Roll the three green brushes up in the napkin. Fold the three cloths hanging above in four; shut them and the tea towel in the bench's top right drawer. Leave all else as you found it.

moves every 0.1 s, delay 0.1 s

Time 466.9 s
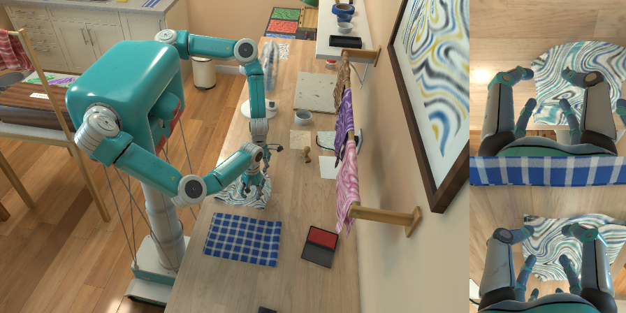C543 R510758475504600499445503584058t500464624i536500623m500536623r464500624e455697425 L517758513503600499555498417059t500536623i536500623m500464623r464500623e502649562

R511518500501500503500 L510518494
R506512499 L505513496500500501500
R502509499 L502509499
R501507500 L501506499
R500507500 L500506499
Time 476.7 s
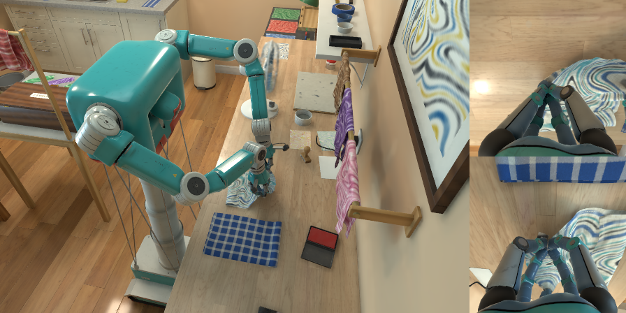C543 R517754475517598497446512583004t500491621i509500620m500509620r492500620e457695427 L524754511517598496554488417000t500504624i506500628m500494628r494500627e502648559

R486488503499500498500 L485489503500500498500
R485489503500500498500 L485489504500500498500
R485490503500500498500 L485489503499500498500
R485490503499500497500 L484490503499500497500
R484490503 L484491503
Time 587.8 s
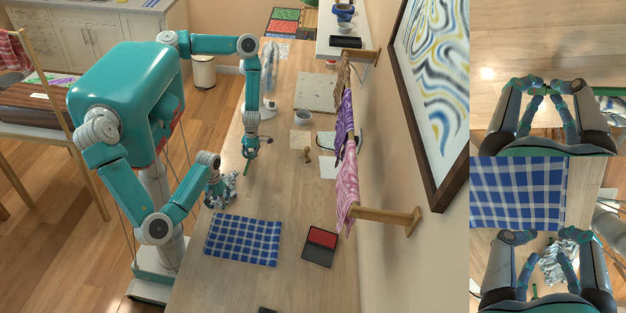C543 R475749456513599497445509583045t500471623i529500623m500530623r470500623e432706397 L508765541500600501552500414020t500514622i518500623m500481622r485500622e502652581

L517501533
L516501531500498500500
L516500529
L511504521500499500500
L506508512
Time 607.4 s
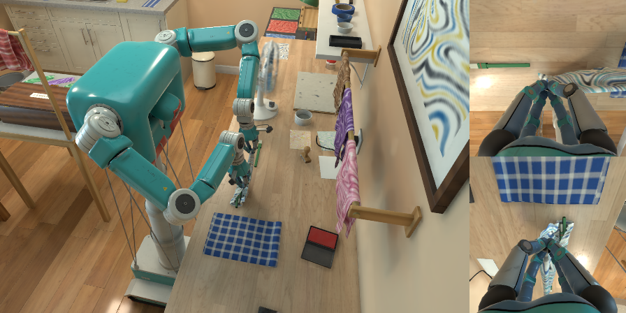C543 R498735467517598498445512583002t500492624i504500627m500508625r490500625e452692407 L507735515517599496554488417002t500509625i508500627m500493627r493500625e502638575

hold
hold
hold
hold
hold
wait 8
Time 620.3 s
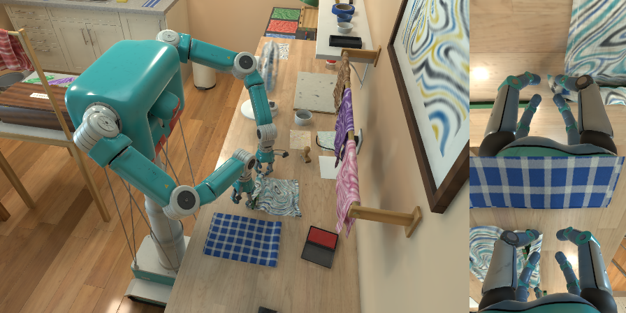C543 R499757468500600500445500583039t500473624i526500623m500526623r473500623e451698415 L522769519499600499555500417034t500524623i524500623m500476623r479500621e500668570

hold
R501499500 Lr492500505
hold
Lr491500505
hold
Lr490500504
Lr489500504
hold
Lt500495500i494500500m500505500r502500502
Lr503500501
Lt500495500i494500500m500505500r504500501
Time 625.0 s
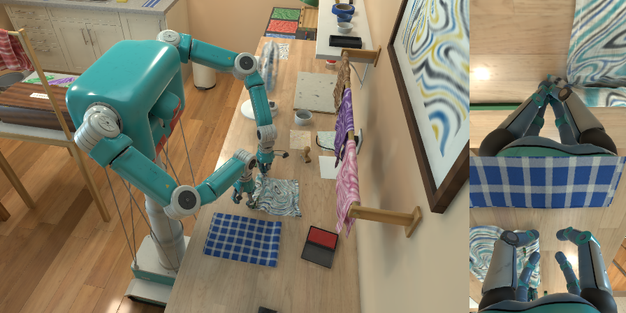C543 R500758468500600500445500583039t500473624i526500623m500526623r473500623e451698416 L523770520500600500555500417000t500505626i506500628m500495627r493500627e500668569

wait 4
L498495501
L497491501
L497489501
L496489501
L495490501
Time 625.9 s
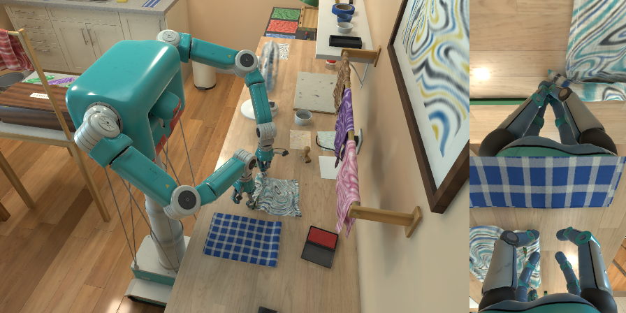C543 R500758468500600500445500583039t500473624i526500623m500526623r473500623e451698416 L522767520500600500555500417000t500505626i506500628m500495627r493500627e501665570

L494491501
L492491501500500499500t500498498i495500497m500504498r504500496
L491492502499500497500i497500496m500502496
L489493502499500497500e503489501
L488493502500500497500
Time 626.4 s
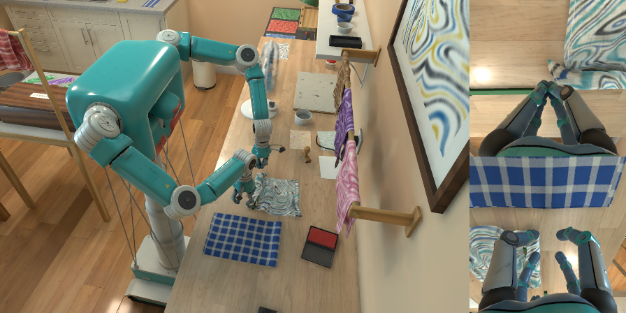C543 R500758468500600500445500583039t500473624i526500623m500526623r473500623e451698416 L518763521503600499555498417000t500506625i507500628m500493627r492500626e502661573

L488493502500500497500t500496497i494500495m500505496r507500496
L488493501499500497500i493500496m500506497
R499499500 L488495502499500498500t500495498i492500496m500507497r508500496
L488496502499500498500t500494497i491500495m500508496r509500495
L487499502500500497500
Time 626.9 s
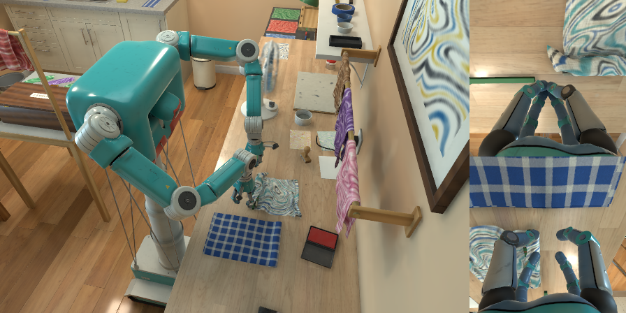C543 R500758468500600500445500583039t500473624i526500623m500526623r473500623e451698415 L512760521507600498555495417000t500506625i508500626m500493625r492500625e502655574

L487501502500500496500t500495497i492500496m500507496r508500496
L487502502499500496500i492500496m500508496
L487503502499500496500r509500496
L487504502500500496500i491500495e500502498
L488504502500500497500e500502497
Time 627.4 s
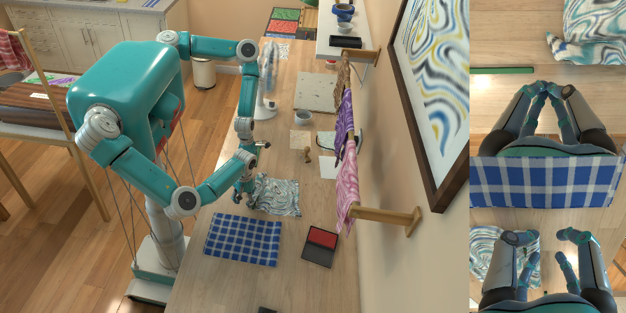C543 R500758468500600500445500583039t500473624i526500623m500526623r473500623e451698415 L506761522515599497555490417000t500506624i508500625m500493625r492500625e502656574

L493501501499500498500i492500495
L497500500
Lt500495497
Lm500508495r509500495
Li491500496m500509495
L500498500m500508495
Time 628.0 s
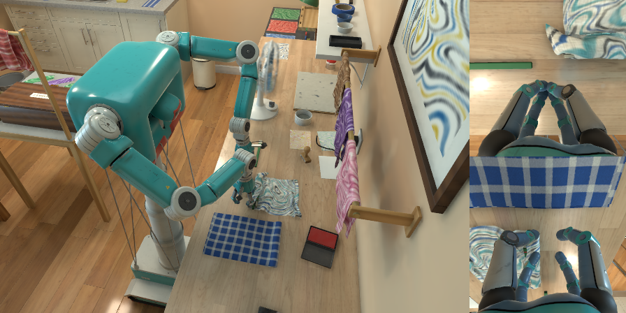C543 R500758468500600500445500583039t500473624i526500623m500526623r473500623e451699415 L504763522517599496554488417000t500506624i508500625m500494625r492500625e502656574

L506497499501500504500t500502498i499500497m500501497r501500497
L514497497502500508500t500514500i512500499m500488499r488500499
L517496495502500510500t500518500i521500499m500480499r479500499
L518496495502500510500t500519500m500480500
L517496495502500510500
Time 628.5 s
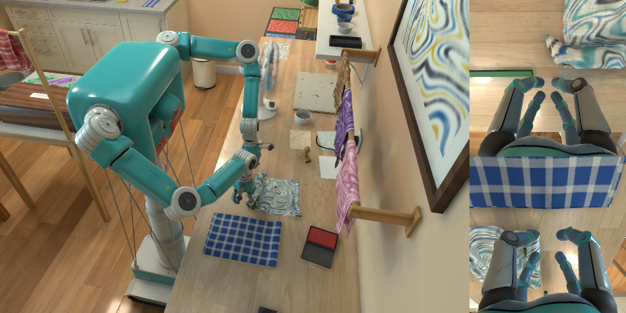C543 R500758468500600500445500583039t500473624i526500623m500526623r473500623e451699415 L510762521505600499555496417025t500520623i520500624m500482623r480500624e503655572

L516496496502500510500
L517496496502500510500m500498500
L517496496502500510500i500500499r500500499
L515498496502501510500
L515500496501501509500t500499500
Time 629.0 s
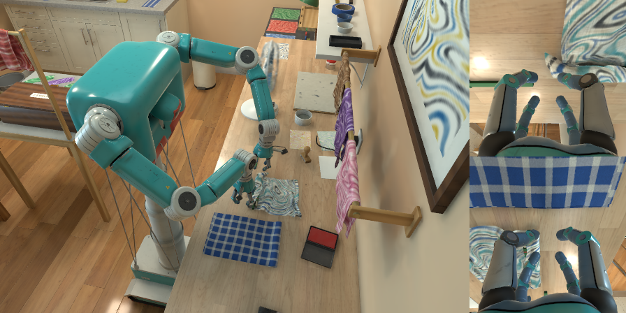C543 R500758468500600500445500583039t500473624i526500623m500526623r473500623e451699415 L519761519486599503555510417043t500528623i528500623m500472623r472500623e502661570

L512505496501500508500
L510508497502500507500
L508511497502500507500
L507512498501500506500
L503510499
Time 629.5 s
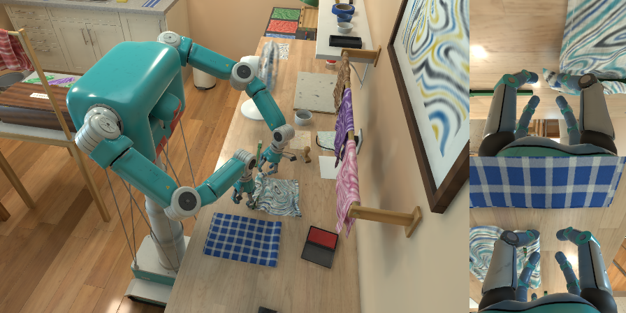C543 R500758468500600500445500583039t500473624i526500623m500526623r473500623e451699415 L525765517471596506552521417042t500527623i528500623m500472623r472500623e497673559

L501508500
L500507501500500500500e491509489
L499506501e491508489
L499503500
hold
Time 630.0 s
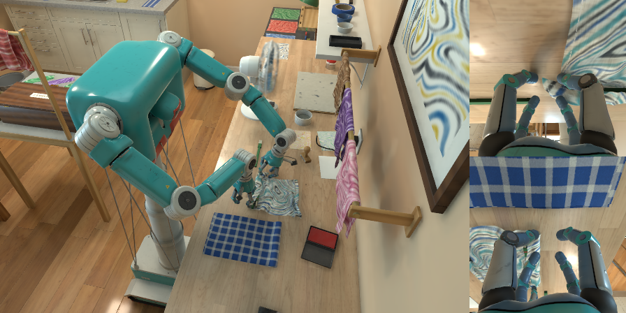C543 R500758468500600500445500583039t500473624i526500623m500526623r473500623e451698415 L525770517469595506552522417042t500527623i528500623m500472623r472500623e492680551

hold
hold
Lr500500501
Lt500501501
Li500500501
hold
hold
Lt500501500
hold
hold
Li500500499
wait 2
Li501500500
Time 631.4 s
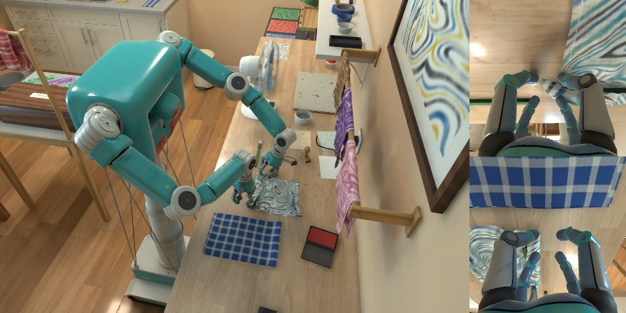C543 R500758468500600500445500583039t500473624i526500623m500526623r473500623e451698415 L525769517469595506552522417042t500528623i527500623m500472623r472500623e492681551

Lr501500500
hold
hold
hold
hold
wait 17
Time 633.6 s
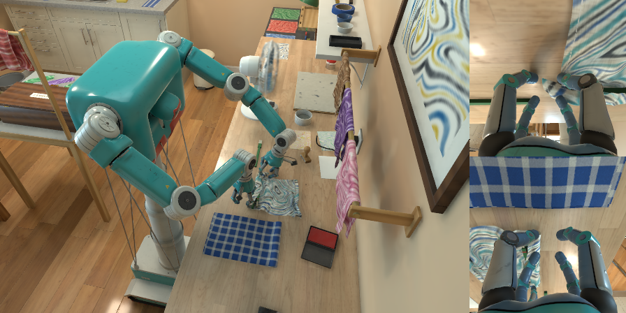C543 R500758468500600500445500583039t500473624i526500623m500526623r473500623e451698415 L525769517469595506552522417042t500528623i528500623m500472623r472500623e492681551

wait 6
L499500501t500496500i497500501m500504500r504500500
L499500502t500495500i496500500m500505500r505500500
L498501502i495500500
L498501502t500497499i495500499m500505499r506500499
Lt500493497i489500496m500511496r512500496
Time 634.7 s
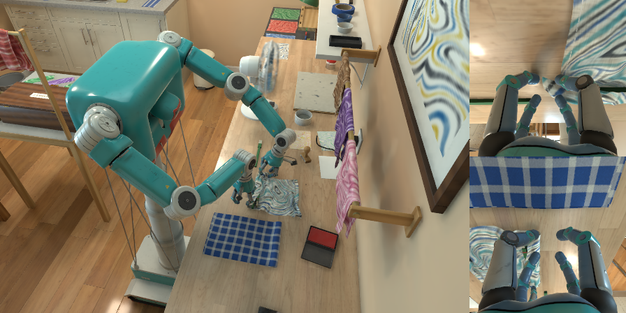C543 R500758468500600500445500583039t500473624i526500623m500526623r473500623e451698415 L525769517469595506552522417034t500523623i525500623m500476623r475500623e492680551

Lt500500501i499500500m500501500r502500500
Lt500502501i502500501m500497501
Lt500495501i496500502m500501502r504500502
Lt500490500i491500501m500506501r509500502
L499501502t500497500i497500500m500504500r503500501
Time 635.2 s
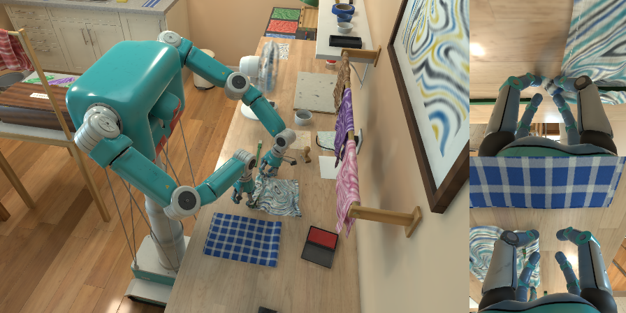C543 R500758468500600500445500583039t500473624i526500623m500526623r473500623e451698415 L525769517469595506552522417028t500521623i520500623m500479623r479500622e492680552

Lt500496498i493500497m500508497r507500497
Lt500492496i488500494m500514494r514500494
Lt500488494i484500491m500517491r519500491
Lt500491496i488500493m500513493r515500493
Li492500496m500508496r508500496
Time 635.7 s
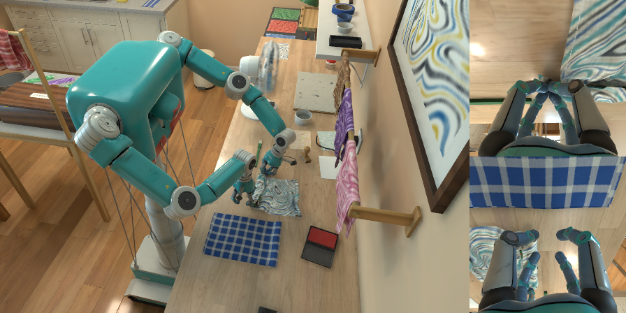C543 R500758468500600500445500583039t500473624i526500623m500526623r473500623e451698415 L525770517469595506552522417001t500508620i507500619m500493619r491500619e492680552

hold
Li492500496m500508496
Li491500495r508500496
L499499500m500509495
hold
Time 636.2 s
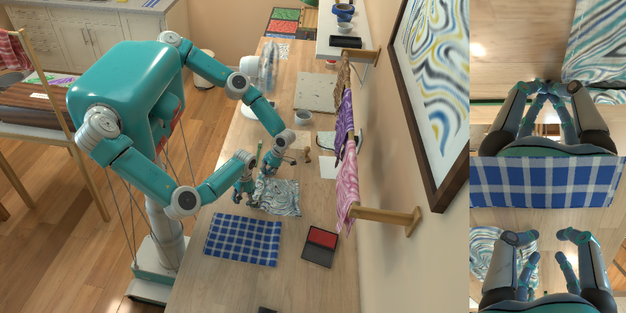C543 R500758468500600500445500583039t500473624i526500623m500526623r473500623e451698415 L525770517470595506552522417000t500507620i507500619m500494619r493500619e492680552

L498499500t500495497
hold
hold
hold
hold
L498498500
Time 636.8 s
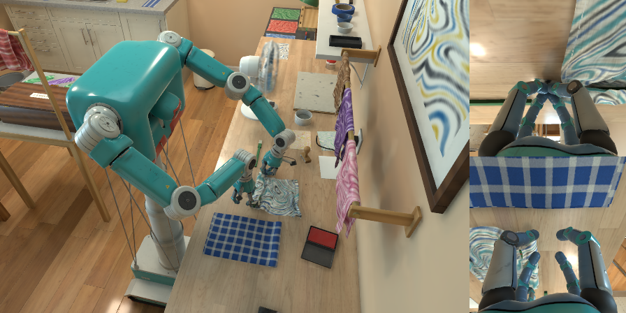C543 R500758468500600500445500583039t500473624i526500623m500526623r473500623e451698415 L524770517470595506552522417000t500507620i507500619m500494619r493500619e492680552

hold
L499497501
hold
hold
hold
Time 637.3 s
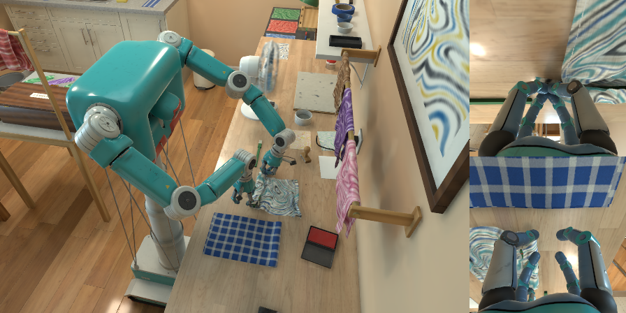C543 R500758468500600500445500583039t500473624i526500623m500526623r473500623e451698415 L524770518470595506552522417000t500507620i507500619m500494619r493500619e493680553

hold
L499499500
hold
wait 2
L498495500500500498500
L497492501500500496500
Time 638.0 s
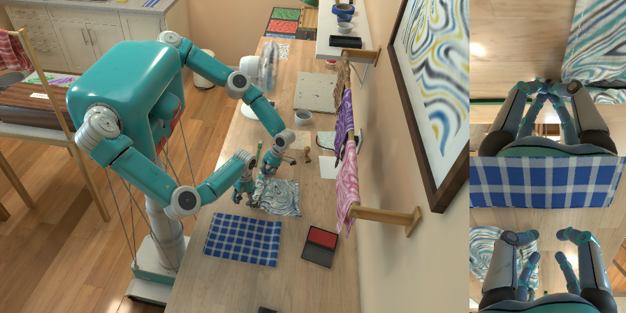C543 R500758468500600500445500583039t500473624i526500623m500526623r473500623e451698415 L524770517470595506552522417000t500507620i507500619m500494619r493500619e493680553

L497491502499500495500
L495491502499500495500
L495491502499500495500
L496491502499500496500t500501503i502500504m500498504r497500504
L497494502
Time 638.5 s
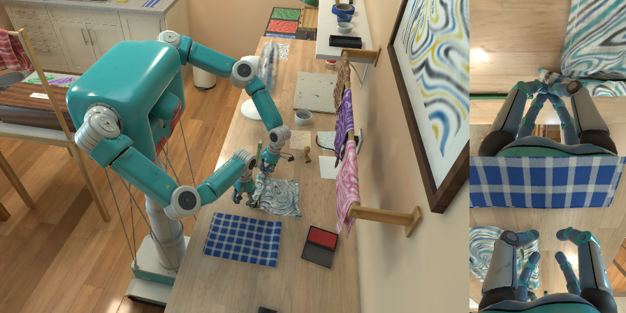C543 R500758468500600500445500583039t500473624i526500623m500526623r473500623e451698415 L523766518478597505553516417000t500507620i507500619m500494619r493500619e498671562

Li500500503m500500503r499500503
Lt500496501i496500501m500504501r503500501
Li495500500m500506500r505500500
Lt500495500i494500499r506500500
Lt500497498i495500497m500505497r504500498
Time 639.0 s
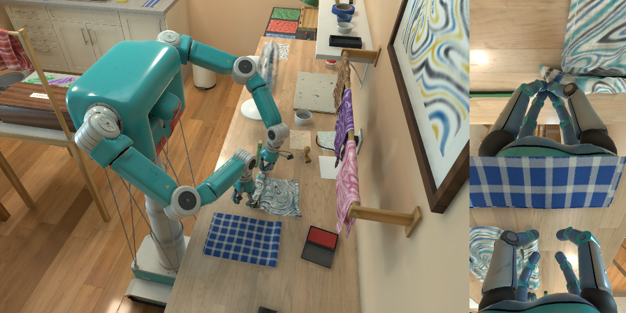C543 R500758468500600500445500583039t500473624i526500623m500526623r473500623e451698415 L523765518479598505553515417002t500508624i508500625m500492625r491500624e499669563

Lt500493497i490500495m500510495r508500496
hold
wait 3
R500501503499500494500t500499500i501500500m500501500r499500500 L497495501500500497500
R502504506497500488500t500493500i507500500m500508500r493500500 L494491502499500494500t500497497i494500496m500506496r505500497
R502504507497500485500i507500500 L493489503498500493500t500506498i504500498m500495498r496500498
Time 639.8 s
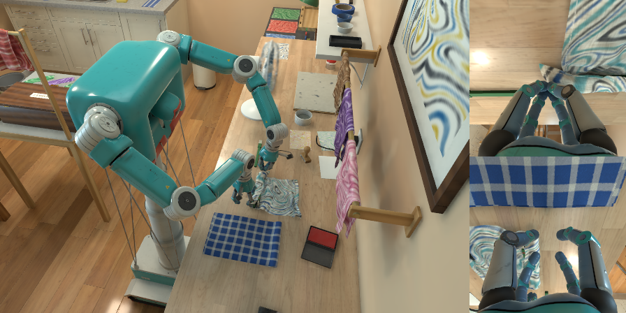C543 R500759469506600499445504583040t500473624i527500623m500527623r473500623e451699415 L522764519482598505554514417000t500506625i507500625m500494625r492500624e499668564

R502504508497500485500m500506500 L493489504498500493500t500513499i513500499m500486499r488500499
R502505507497500486500 L493489504498500493500t500514499i514500499m500485499r487500499
R502505507497500486500 L493489503498499493500t500510500r489500501
R502505507497500485500 L493490502499499493500m500494500
R501505507498500486500 L492491502499500493500t500503500i504500500m500496500r496500500
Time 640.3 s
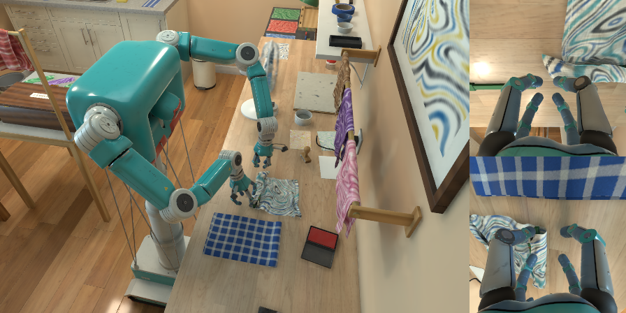C543 R503762472532594493449523582054t500467624i533500623m500534623r467500623e448702416 L519759520495600501555503417028t500521623i520500623m500480623r480500623e502658570

R501505505499500492500 L492492502499500494500t500505500i506500500m500494500r494500500
R501506503 L493493502499500496500
R502507502 L494495502499500497500
R501508501 L494495502499500496500
R500507501 L493494501499500496500
